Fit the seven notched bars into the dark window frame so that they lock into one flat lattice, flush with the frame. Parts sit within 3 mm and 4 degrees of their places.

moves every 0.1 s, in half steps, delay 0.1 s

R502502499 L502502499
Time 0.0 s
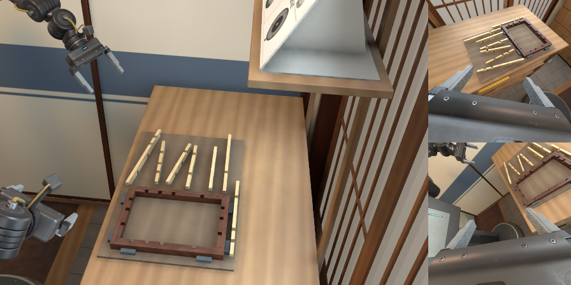C539 R423675413498559581589538475110e374651321 L425693558563566459435516426110e324634606

B505500494
B518500480
L507502497 B534499464
R514508491 B543498453
L516506491 B542498454
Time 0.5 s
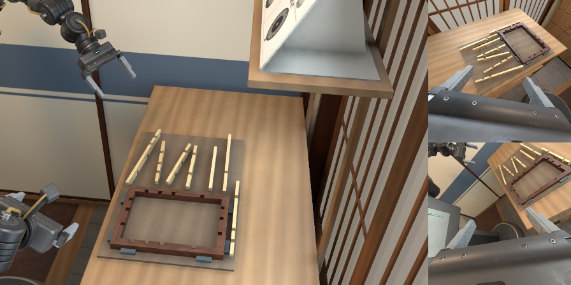C539 R429675400505559581587537467110e373651312 L444693544559566453429516432110e348634601

B531499467
B515500486
R487494510 L485496511
hold
hold
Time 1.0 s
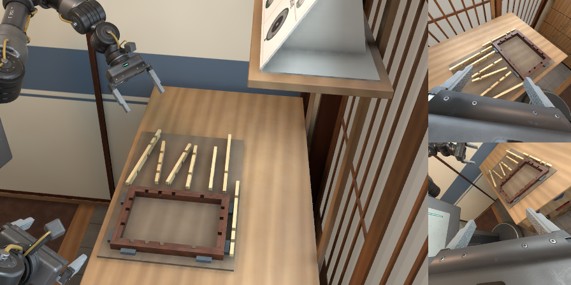C539 R432675391510559580585537462110e372651306 L456693534557566450425516436110e364634596

hold
hold
hold
hold
hold
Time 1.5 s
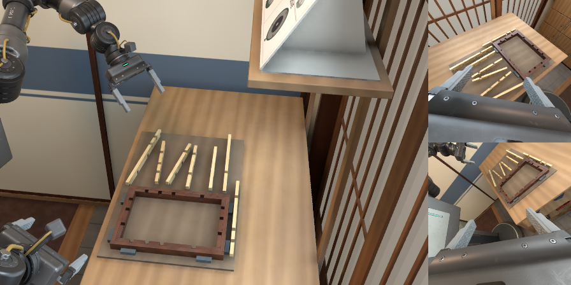C539 R433675391510559580585538462110e372651306 L457693533556566450425516436110e364634596

hold
hold
L504510489503500501500
L504520480503500503500
L512538464507502506500
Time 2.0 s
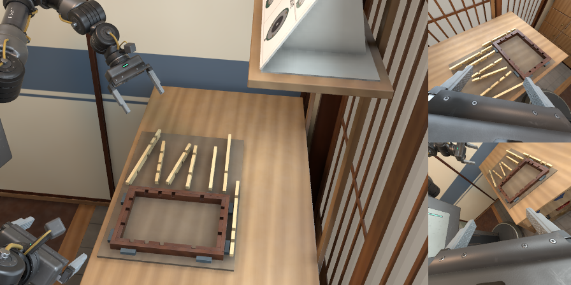C539 R433675391510559580585538462110e372651306 L457695531556567451425516436110e367634596

L517556446512504508460
L521576426518506511460
L521586417524506513460
L521590417527510516460
L519592423528512518460
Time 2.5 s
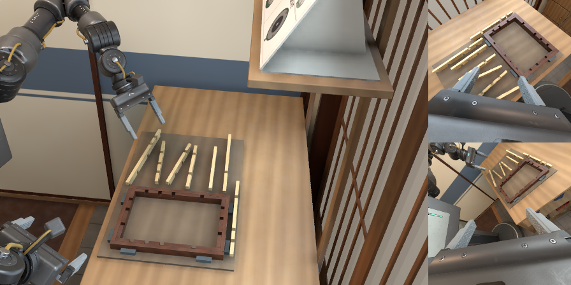C539 R433676391510559580585538462110e372651306 L461713514546580460419519444070e401646594

L513576443527512516460
L509556467526510514467e610592443
L505544482526510512500
L504540485524512513500e572536445
L503542488525512515500e566506447
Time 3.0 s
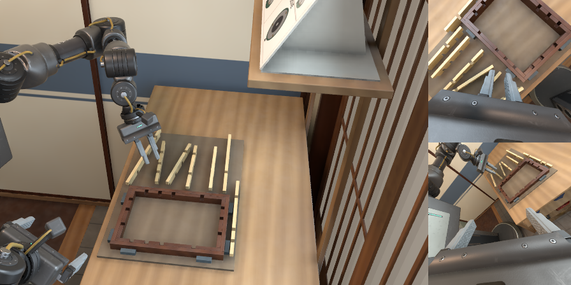C539 R433675391510559580585538462110e372651306 L463728505531592475412518457022e429668579

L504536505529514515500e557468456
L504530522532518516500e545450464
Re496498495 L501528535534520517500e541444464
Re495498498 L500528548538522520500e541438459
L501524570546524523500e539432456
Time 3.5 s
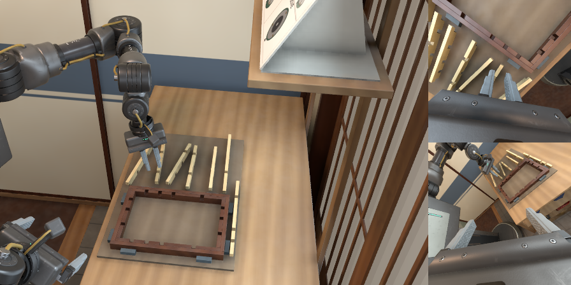C539 R433676391510559580585538462110e371651306 L464736510515599498404514477022e442657568

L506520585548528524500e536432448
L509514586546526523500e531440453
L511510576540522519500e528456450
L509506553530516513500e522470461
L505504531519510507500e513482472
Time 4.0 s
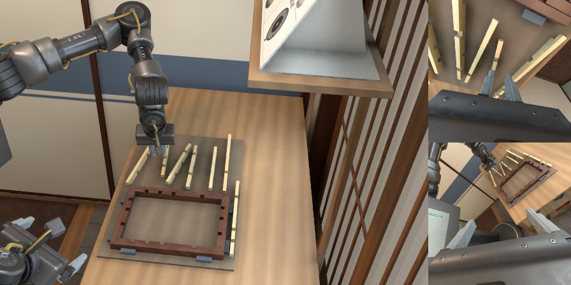C539 R433676391510559580585538462110e371651306 L466739530502595532400502500022e450644556

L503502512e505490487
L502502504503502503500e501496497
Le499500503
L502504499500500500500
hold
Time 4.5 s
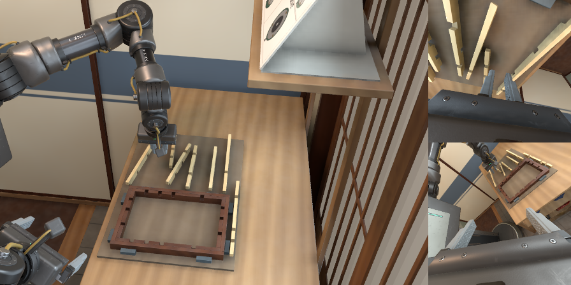C539 R433676391510559580585538462110e371651306 L466739531501593536400500503022e451643554

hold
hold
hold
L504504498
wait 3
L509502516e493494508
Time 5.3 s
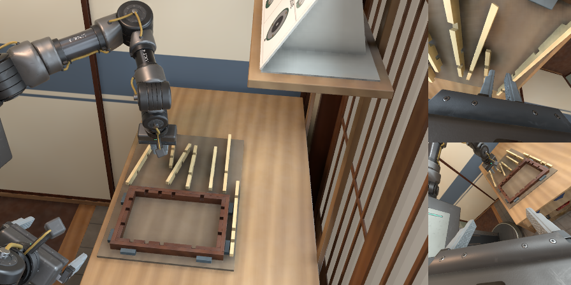C539 R433676391510559580585538462110e371651306 L466739531501593535400500503022e451643554

L519502535e484486518
L532504565503498501500
L540504583504498500500
L535504576
L524504553502498499500
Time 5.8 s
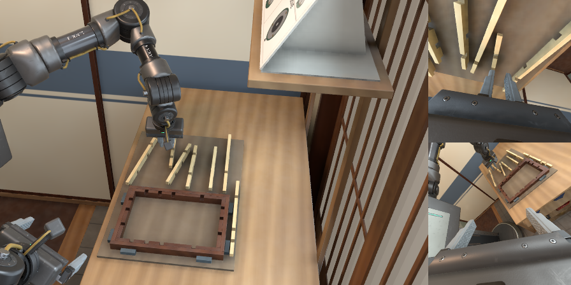C539 R433676391510559580585538462110e371651306 L473739545500593537400500501022e446643561

L514502525
hold
hold
hold
L502514499
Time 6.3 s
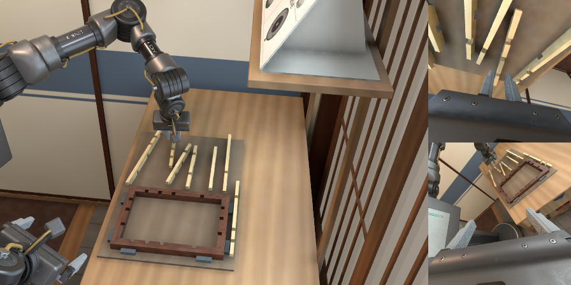C539 R433676390510559580585538462110e371651306 L475739550500593538400500501022e445644563

L502528499
L502542499
L502548499
L502540499
L502524499
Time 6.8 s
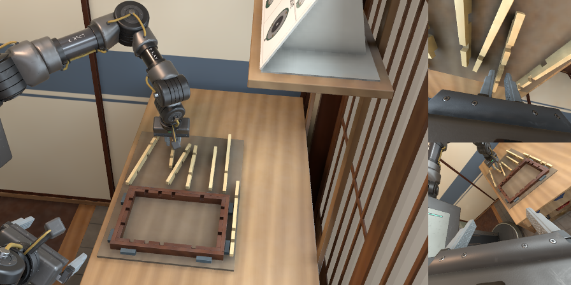C539 R433676391510559580585538462110e371651306 L475748550500593538400500501022e447648561

hold
hold
hold
L502502499500502500478
hold
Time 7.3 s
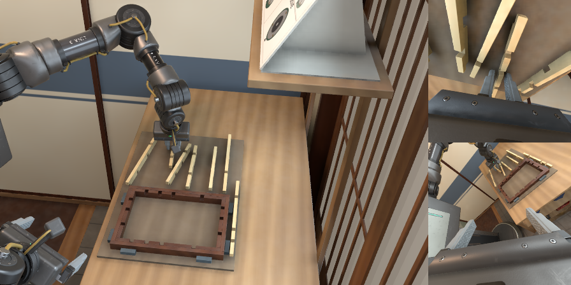C539 R433676391510559580585538462110e371651306 L475749550501593538400500501022e447649561

hold
hold
hold
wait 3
L502494499
L502482499
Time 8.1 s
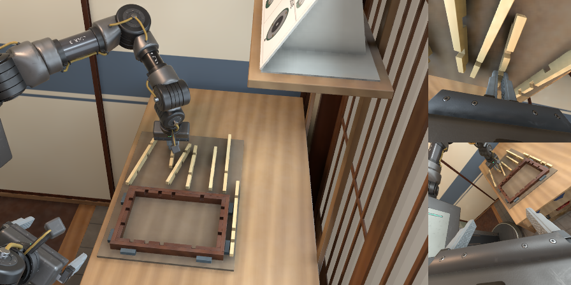C539 R433676391510559580585538462110e371651306 L475749550501593538400500502009e447648561

L502464499500498500500e489476509
L501452497501496502500
L500450485501484502500
L500456471501470502500
L498472453501450502500
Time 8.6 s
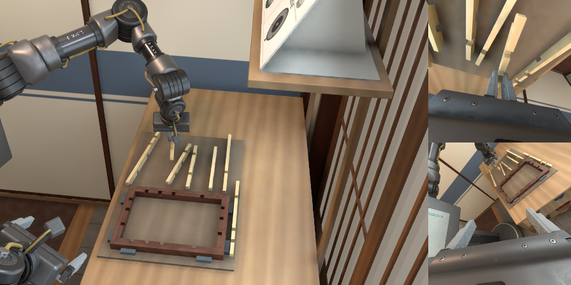C539 R433675391510559580585538462110e371651306 L474738547496593537400500491009e447642560

L497488437500432504500
L497498427498420505500e536492439
L497502422497418503500e530488442
L496502420497418503500e523494454
L498502419497418503500e513506476
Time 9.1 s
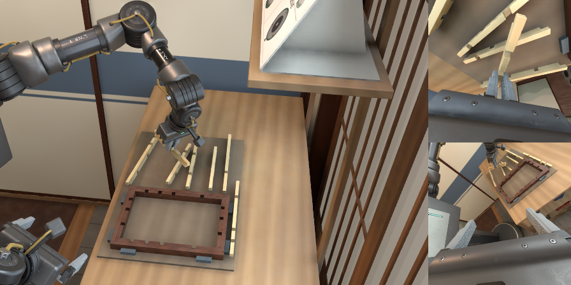C539 R433676391510559580585538462110e371651306 L473736529471592525428497430009e455640545

L500502419496416502500e507516492
L502504418496416502500e502518504
L503504420496416502500
L504502419496418500500
L504502419496418500500
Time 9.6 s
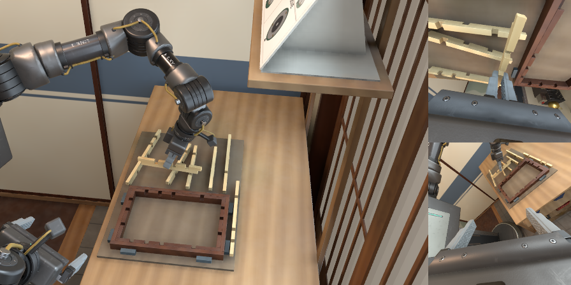C539 R433676391510559580585538462110e371651306 L473736508462592496494494400009e457646545

L507502420495416498500
L509502419495414498500
L509502419495416498500
L510502421497418497500
L512502422497416497500
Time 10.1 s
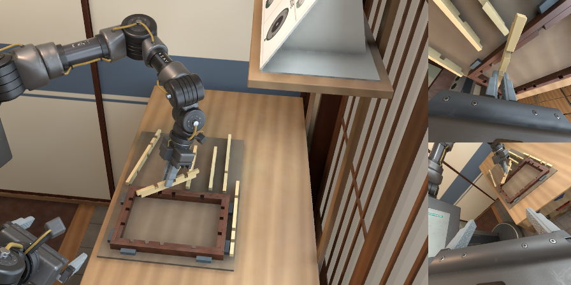C539 R433676391510559580585538462110e371651306 L474736487477592470563491423009e453653553

L512502422496416495500
L514504425497416495500
L513512432497426495500
L510520445498438496500e511510482
L507526464499458498500
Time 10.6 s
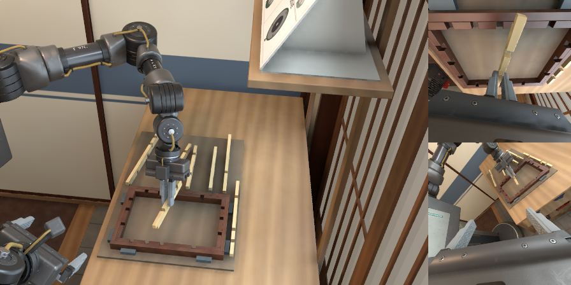C539 R433676391510559580585538462110e371651306 L477738470504592461597487480009e454658552

L504528480499476498500
L501526493
L501516497
L502508499500500500500
hold
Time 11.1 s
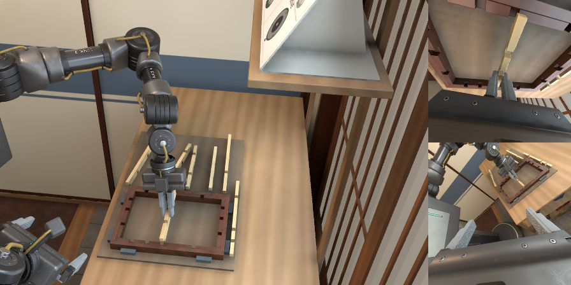C539 R433676391510559580585538462110e371651306 L477742467509592461599486491009e455661550

hold
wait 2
L502506499
L502510499
L502512499
hold
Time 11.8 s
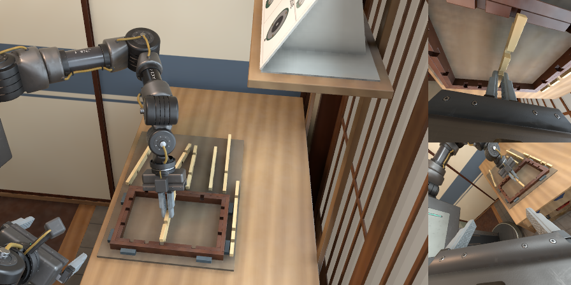C539 R433676391510559580585538462110e371651306 L477743467509592461599486490009e455661549

L503506503
L503506505
L502506504
L502508499
L503510497
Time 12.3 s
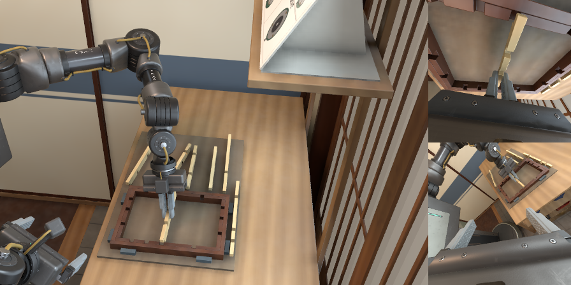C539 R433676391510559580585538462110e371651306 L477744468509592461599486490009e455662550

L503512497
L501514497
L499514498
L500508500
L498506501
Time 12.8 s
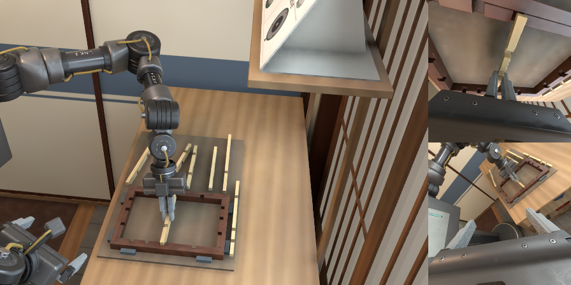C539 R433676391510559580585538462110e371651306 L477747467510592461599486491009e455663549

L496506502500500500500
L494508501
L497508499499500507500
L500508500501500513500
L502510499502500514500
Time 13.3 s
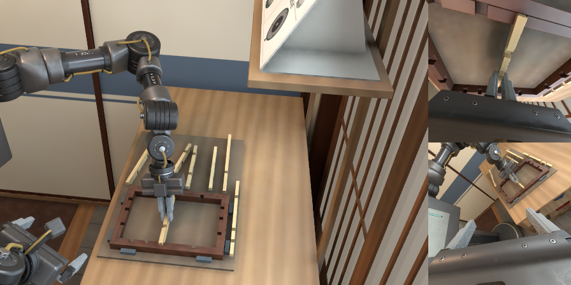C539 R433676391510559580585538462110e371651306 L476747468507592461599489491009e455664549

L504512498502500514500
L504514498501500513500
L503514501501500511500
hold
hold
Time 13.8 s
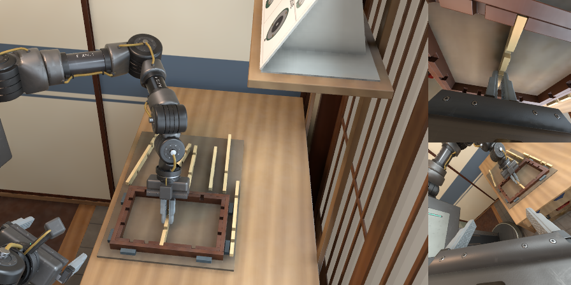C539 R433675391510559580585538462110e371651306 L477749467497593462600500491009e457664546

hold
L502506499
L502504499500500500513
L502502499
hold
hold
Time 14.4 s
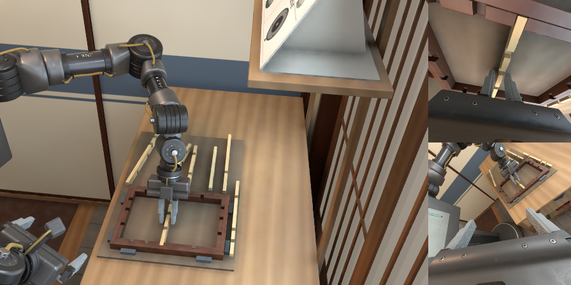C539 R433676391510559580585538462110e371651306 L476749467497593462600500491022e457664546

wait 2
L503492501
L503478501
L505458497
L512446497500500500494
Re497500497 L532452494498500501500e503468497
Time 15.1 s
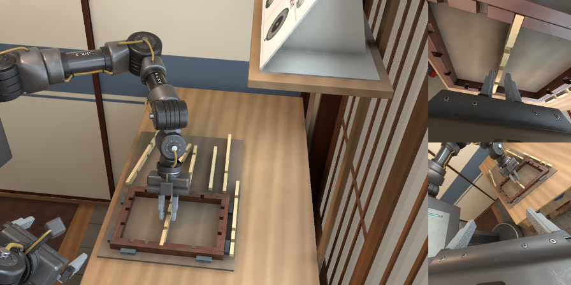C539 R433676391510559580585538462110e371651306 L477743467497593462600499491022e456660547

L557468494
L584486490496500502500
L602496488496500502500
L610502486496500502500
L612504486496500500500
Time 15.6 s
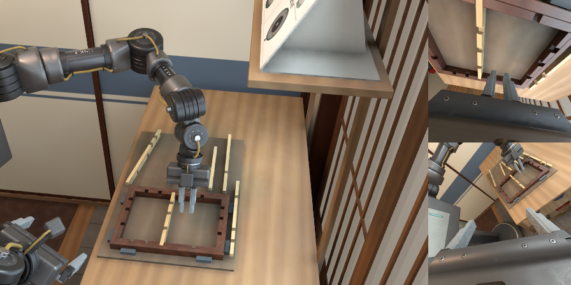C539 R433676391510559580585538462110e371651306 L495737465496591460600500490016e461658536

L610508486496500500500
L602516488496500500500
L584526490
L561534494497500499500
L536530497
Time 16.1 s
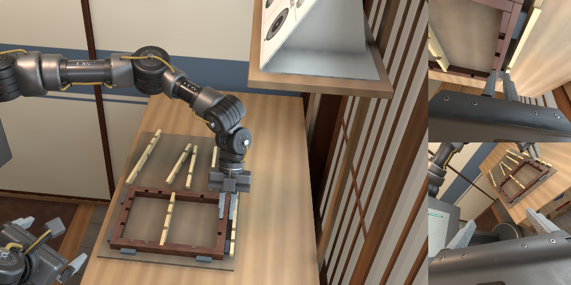C539 R433676391510559580585538462110e371651306 L520739462495590456599501490016e466661512

L515522500
L506512499
hold
hold
hold
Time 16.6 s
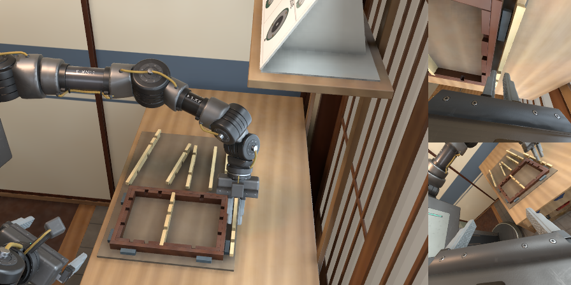C539 R433675391510559580585538462110e371651306 L523743462495589455599500490016e466663509

hold
hold
L504504500
hold
hold
hold
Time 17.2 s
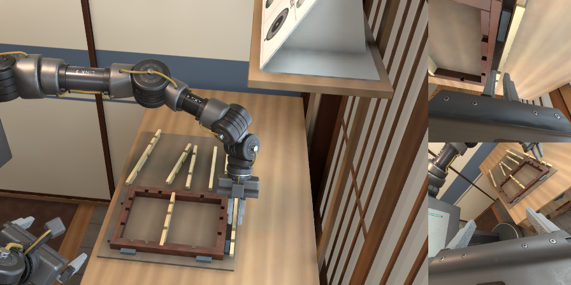C539 R433676391510559580585538462110e371651306 L523743462495589456600500490016e466663508

L503506501
L503510501500498500500
L503514503
L503516501
L504516500
L504516498
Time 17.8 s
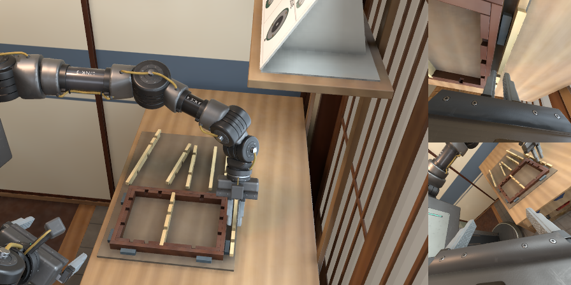C539 R433676391510559580585538462110e371651306 L523745463496589456600500491016e466665509

L504514498
L504514498
L504514498
L502516499
L503514501
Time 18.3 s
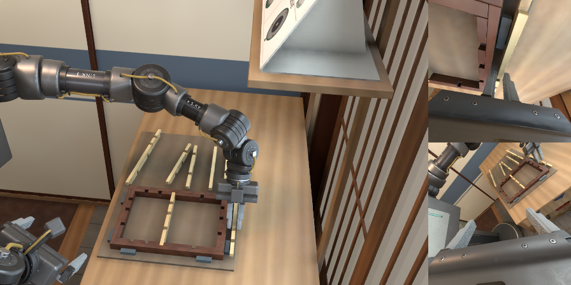C539 R433676391510559580585538462110e371651306 L523748463496589456600500491016e466667508

L504512500
hold
L504506498
hold
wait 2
L504502498500500500484
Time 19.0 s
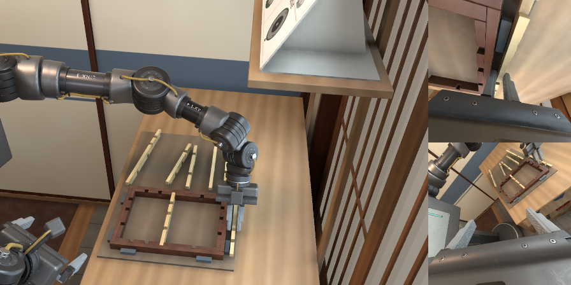C539 R433676391510559580585538462110e371651306 L523750463496589456600500491016e466668508

hold
hold
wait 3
L504494500
L503482501e501478522
L502466499e503468525
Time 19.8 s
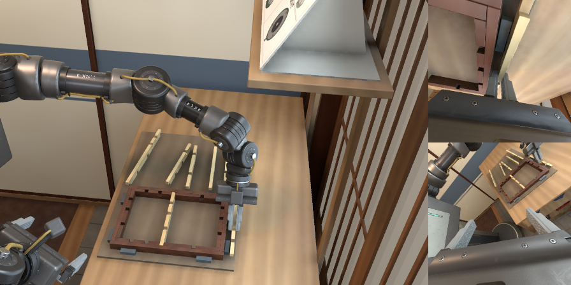C539 R433676391510559580585538462110e371651306 L523748463496589455600500491009e466666509

L498454501500504500500e499460527
L485450500500516500500
L467456504499532498500
L442474509498552496500
L423488514498568496500
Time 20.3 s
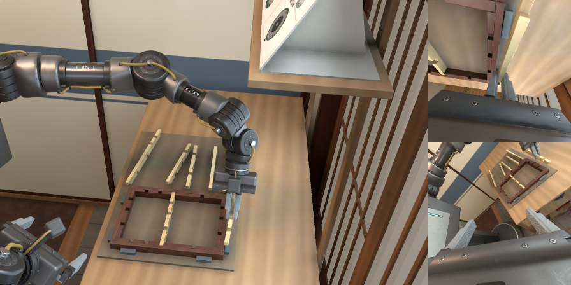C539 R433676390510559580585538462110e371651306 L518737463491589456597498476009e466656515

L408498516497578495500
L404500516496582495500
L405502518496584495500
L405502518495584498500
L405504519495584498500e496474506
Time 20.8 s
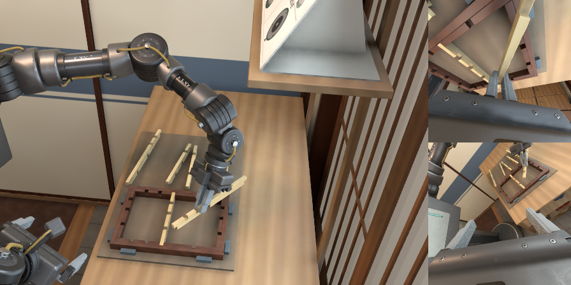C539 R433676391510559580585538462110e371651306 L494736468468589468558492419009e465648520

L407506519495584498500e498486505
L418512518493576499500
L432520516495562503500
L454526510496542502500e502512499
L476528505498524501500e502520499
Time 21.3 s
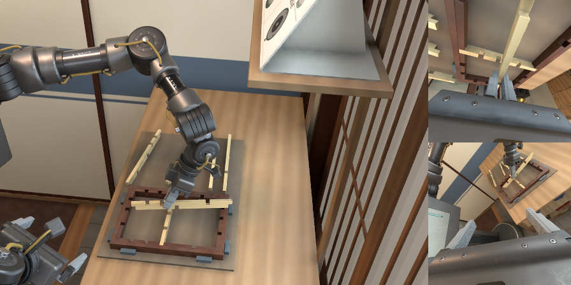C539 R433675391510559580585538462110e371651306 L472738473455589489498486401009e465647519

L492526502500510500500e502516504
L500518500
L502508499
L502504499500500500500
hold
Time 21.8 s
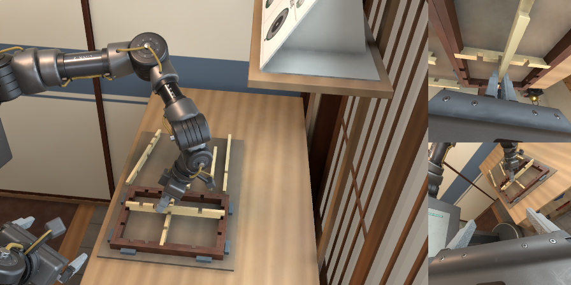C539 R433676391510559580585538462110e371651306 L470742473454589492491486401009e465649519

hold
hold
L502506499
L502510499
L502512499
L500510500
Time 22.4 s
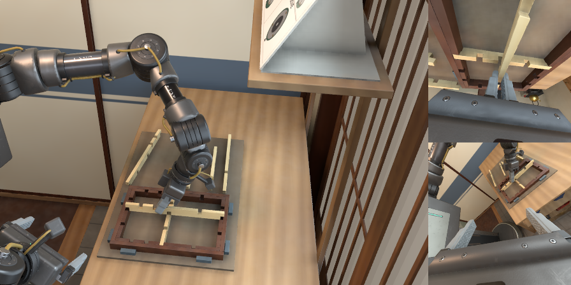C539 R433676391510559580585538462110e371651306 L470744473454589492491486401009e465650518

L497506499
L496506500
L497508499
L502508499
L506510499
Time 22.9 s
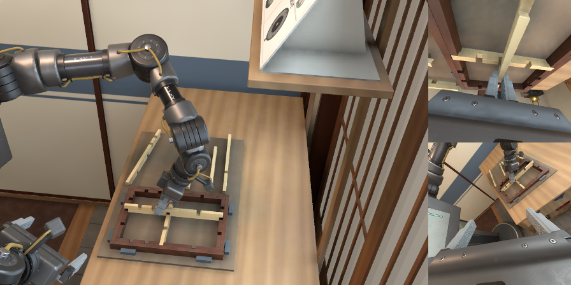C539 R433676391510559580585538462110e371651306 L469745473454589492491486401009e465651519

L506512499
L504514498
L502512499
L501510502
L500506504
